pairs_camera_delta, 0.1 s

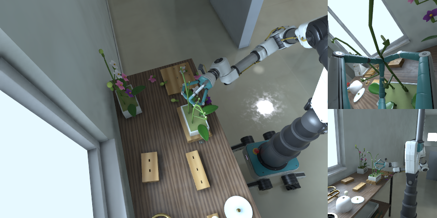R 101 -28 982, -66 65 -37, -24 28 93, 2, tips 0 -5 166, 11 5 167, -6 2 167. Base. Camera 1079, -10 -46 -88

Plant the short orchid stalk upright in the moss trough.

position x=+1 y=+2 z=+2 rotation rx=+0.0 ry=-0.1 rz=+0.0 grip=-2 thumb thumb_x=+0 thumb_y=+4 thumb_z=-2 index index_x=-7 index_y=-4 index_z=-4 middle middle_x=+7 middle_y=-3 middle_z=-4 | base forward=+0 left=+0 turn_left=+0.0
